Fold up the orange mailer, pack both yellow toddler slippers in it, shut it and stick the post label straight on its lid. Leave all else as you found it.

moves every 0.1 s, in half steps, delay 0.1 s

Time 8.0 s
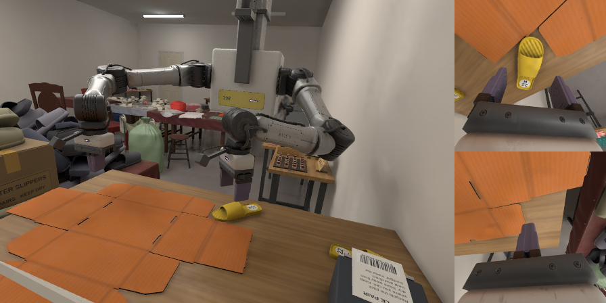C518 R408576408500600500403500523000e386512484 L510575387500600500457500590078e582541421

hold
hold
L500534497500502500500
L498566493501504498500
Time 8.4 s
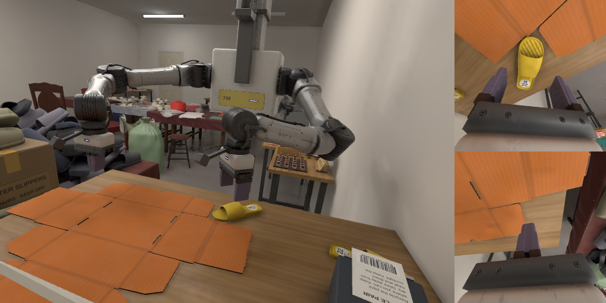C518 R408575407500600500403500523000e386512484 L510575387499600499457500590078e582542422

L500572497
L500556500
L501532498
hold
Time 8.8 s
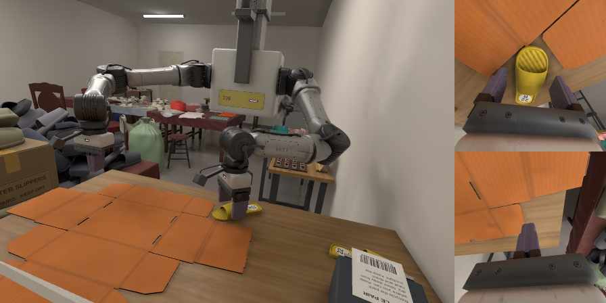C518 R408575407500600500403500523000e386512484 L509588386500600500458500591078e581546424

hold
hold
hold
L500500500500500500494
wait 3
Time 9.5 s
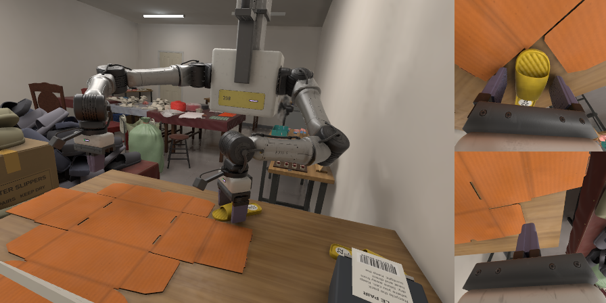C518 R408575407500600500403500523000e386512484 L509589386500600500458500591074e581547424

L500500500500500500494
hold
L500500500500500500494
hold
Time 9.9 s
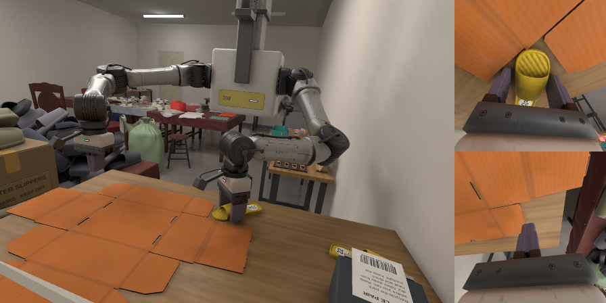C518 R408575407500600500403500523000e386512484 L509589386500600500458500591062e581547424

L500500500500500500494
hold
L500500500500500500494
hold
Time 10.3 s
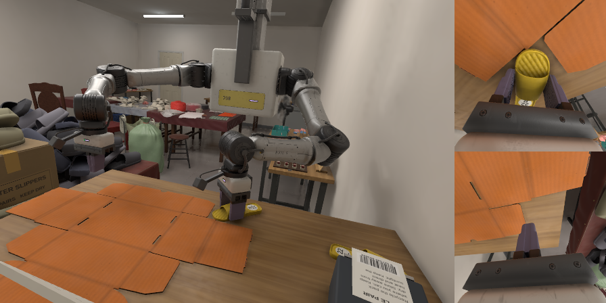C518 R408575407500600500403500523000e386512484 L509589386500600500458500591053e581547424

hold
hold
L500500500500500500494
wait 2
L503468500500498500500
L513440497500494500500
L550444484500476500500
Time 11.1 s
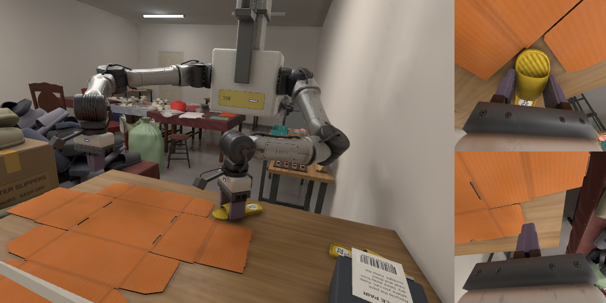C518 R408575407500600500403500523000e386512484 L510585386500600500457500590052e582545423

L590470474500456500500
L614488470500444500500
L618498468500442500500
L612500469500446500500
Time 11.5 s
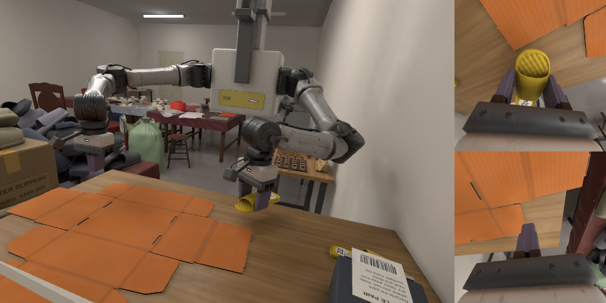C518 R408575407500600500403500523000e386512484 L529579380500600500430500571052e598544426

L601506473500452500500e566494521
L574524481500464500500e546498517
L544544488500478500500
L517550496500490500500
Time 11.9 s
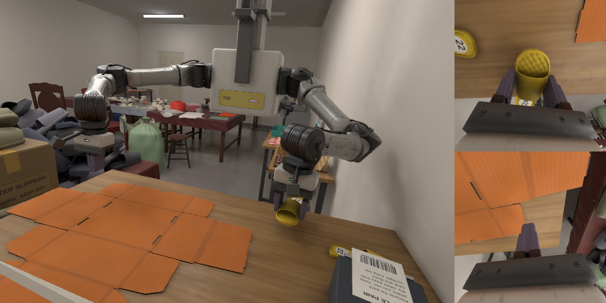C518 R408575407500600500403500523000e386512484 L547581375500600500412500548052e608543429

L504540498
L500522500
hold
hold
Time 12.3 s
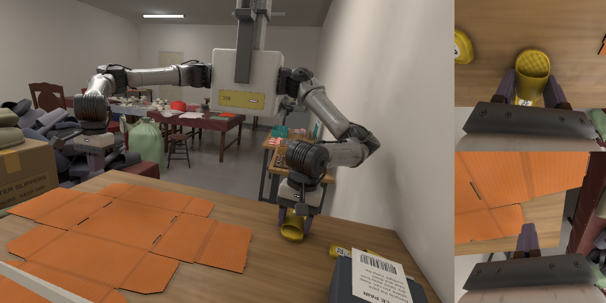C518 R408575407500600500403500523000e386512484 L549589374500600500410500544052e608546431

L500500500
L500500500500500500514
hold
hold
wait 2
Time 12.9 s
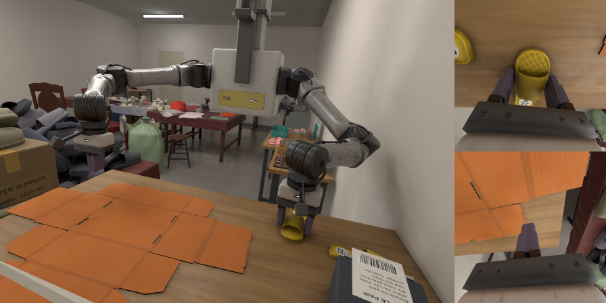C518 R408575407500600500403500523000e386512484 L549589374500600500410500544066e608546431

hold
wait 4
L500496500
L500476500
L500454500
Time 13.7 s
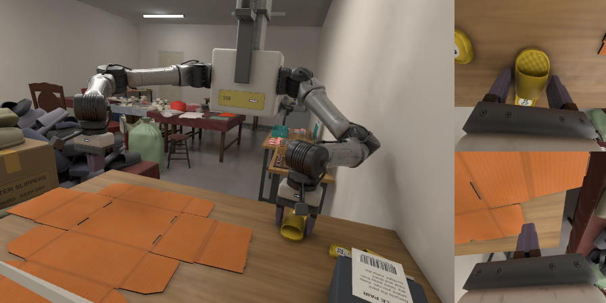C518 R408575407500600500403500523000e386512484 L549587375500600500410500544066e609546430

L501444498
L501446498
L500466500
hold
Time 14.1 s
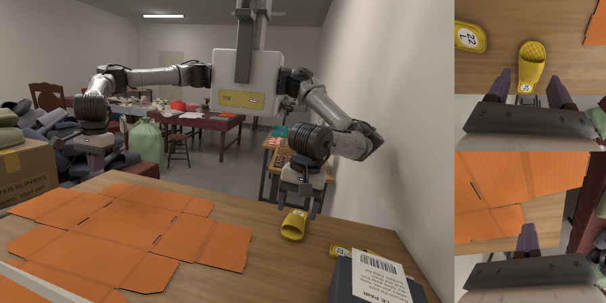C518 R408575407500600500403500523000e386512484 L549577374500600500410500544066e609542429

hold
hold
hold
L466496506500496500460
L429492513500490500460
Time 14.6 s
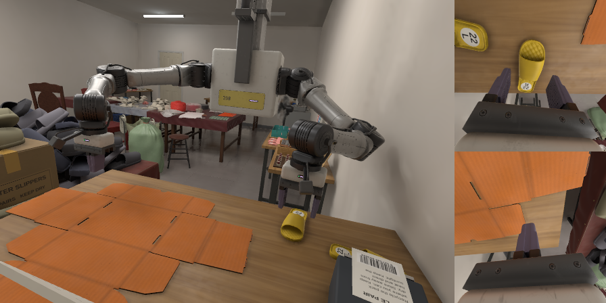C518 R408576407500600500403500523000e386512484 L547576375500600500410500543066e607542428

L395488519500486500460
L381490523498484499500e417502475
L377494525498484499460e417488472
L381500523500486500460e414490478
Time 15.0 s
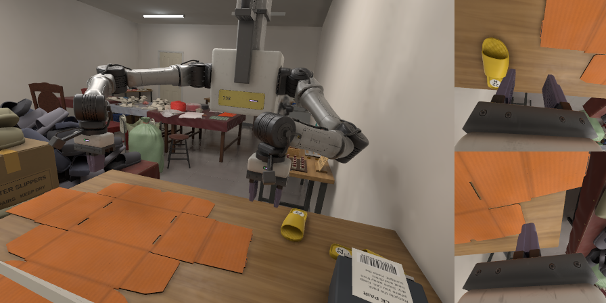C518 R408575407500600500403500523000e386512484 L523575380501600500405501532042e591542423

L395504519500488500460e417498487
L409506518499488502467
L430508515499490502500
L448506512500494500500
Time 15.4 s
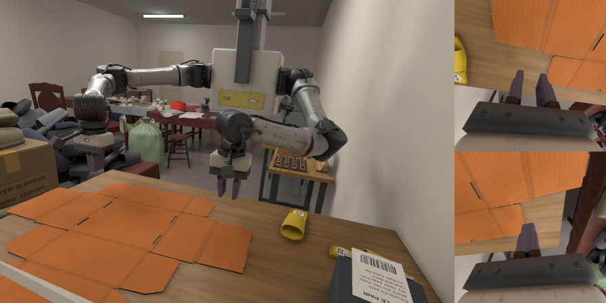C518 R408575407500600500403500523000e386512484 L503576384500600500403500524026e574543421

L472502505
hold
L500500500
hold
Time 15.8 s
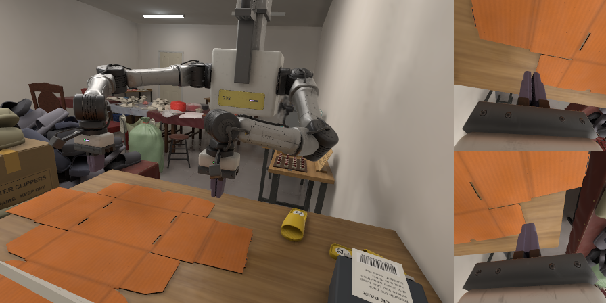C518 R408575407500600500403500523000e386512484 L500576385501600500403501523000e571543422

hold
hold
hold
R500524497 L500524500
R501548496 L497546500
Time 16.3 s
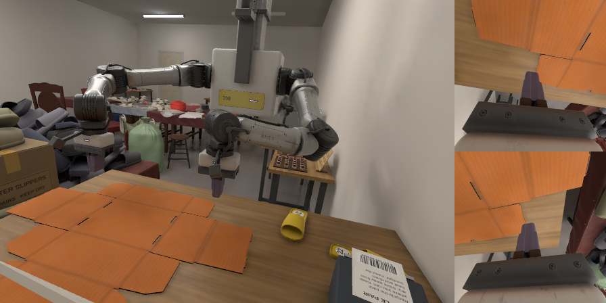C518 R408576407500600500403500523000e386513484 L499576385500600500403500523000e571543422

R503558497 L499554502500498500500
R501550496500498500500 L499546502
R500540497 L498538499
R500530497 L497528500
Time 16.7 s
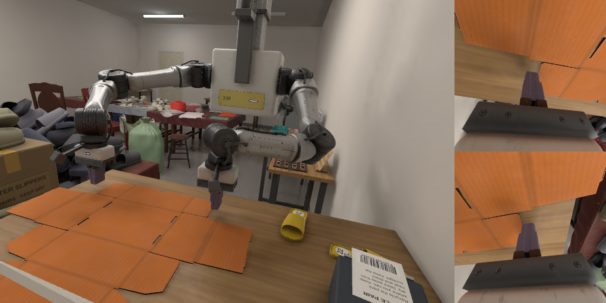C518 R408586406500600500403500523000e388518482 L499586385500600500402500522000e570547424

R500522500 L499520502
R500514500 L500514500
R498508499 L500510500
R498508499 L500508500
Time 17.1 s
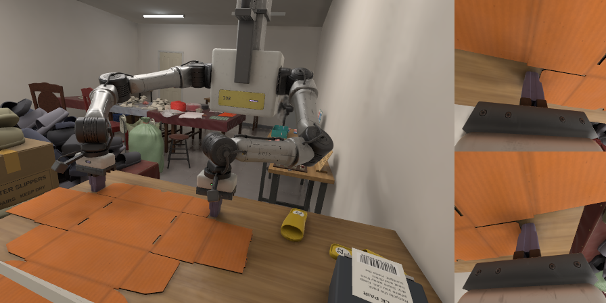C518 R408591406500600500403500522000e389520482 L499591385500600500402500522000e570549425

R498510499
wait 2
R508506496 L490504502
R514502496 L483500504
R517498496 L483496504
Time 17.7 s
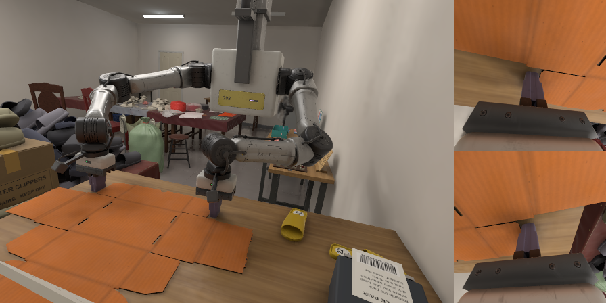C518 R409591406500600500403500522000e389520481 L497591385500600500402500522000e568549425

R511492499 L494490500
R511484496 L493482502
R511476496500500497500 L489476504
R514472496 L486472504
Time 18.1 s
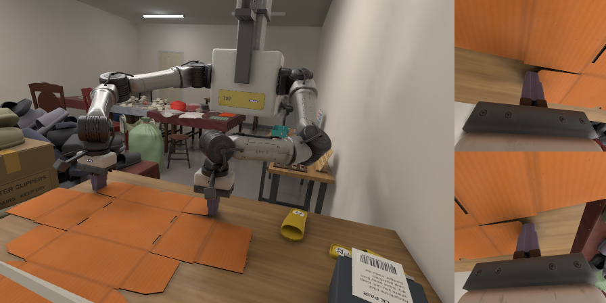C518 R409588406499600500403499523000e389519481 L497588385501600500402501522000e568548424

R519470495500500494500 L483470504500502506500
R525468495499500492500 L476466506501502508500
R532466493498498490500 L469466508501500511500
R540468492497498487500 L463470510503500513500
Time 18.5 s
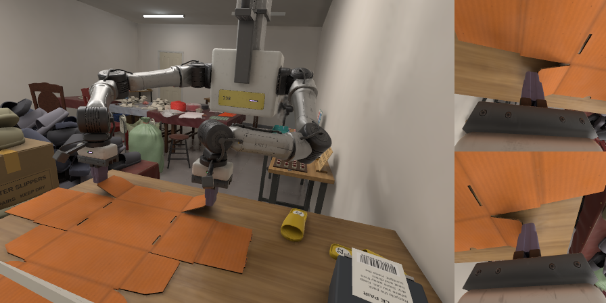C518 R412581405502600500403502523000e388516481 L494581386498600501402498522000e567546423

R547474490496500486500 L457474511503502513500
R553484490496500486500 L450484513503502513500e474494499
R555492491497500487500 L449492514503500513500e472496502
R553494490497500487500 L450494510501498514500e472500505
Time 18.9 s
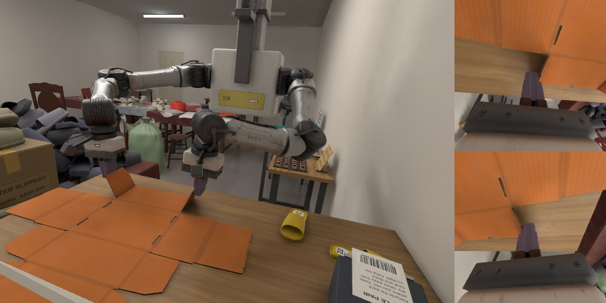C518 R422577403511599497403511522000e390516480 L485577388489599503403489522000e561544423

R552502488497500487500 L447502510503500515500
R550512490497500487500 L450512513504500514500
R547518490497500487500 L454518511503500513500
R543526492497500487500 L457526511501500511500
